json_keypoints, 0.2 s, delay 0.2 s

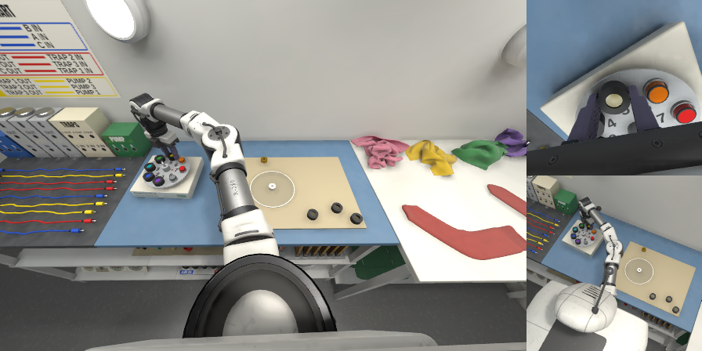R 813 370 79, 0 -1 -100, -39 -92 1, 36. Base. Head -2 50. Camera 247 -3 601, 64 -2 -76, -3 -100 0
{"arm": {"points": [812.9, 371.0, 198.9, 824.0, 396.0, 78.7, 802.1, 344.1, 79.1]}, "base": [0.0, 0.0, 0.000], "head": [-0.033, 0.870]}

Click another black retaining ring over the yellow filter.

{"arm": {"points": [812.9, 371.0, 201.1, 827.1, 402.7, 80.9, 799.4, 337.0, 81.4]}, "head": [-0.032, 0.869]}
